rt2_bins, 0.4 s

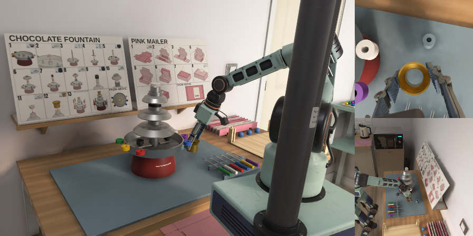R 591 -52 912, 30 24 -92, 63 -77 0, 58. Base. Camera -390 497 1358, 86 -42 -29, -42 -90 5

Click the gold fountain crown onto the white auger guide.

0 141 127 205 128 128 86 167 128 128 128
